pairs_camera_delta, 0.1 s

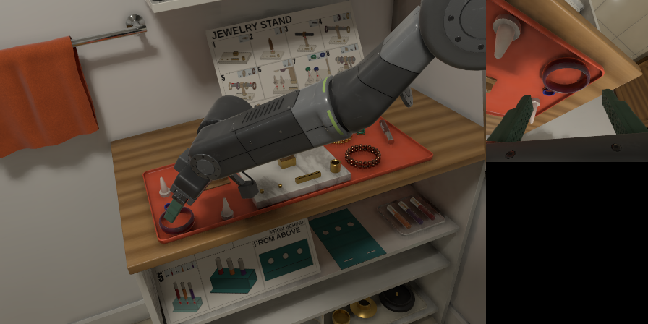R -114 75 795, -41 58 70, -44 55 -71, 81. Base. Camera 569, -11 -82 -56

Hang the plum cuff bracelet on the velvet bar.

position x=-2 y=+3 z=+4 rotation rx=+0.0 ry=+0.2 rz=+0.1 | base forward=+0 left=+0 turn_left=+0.0
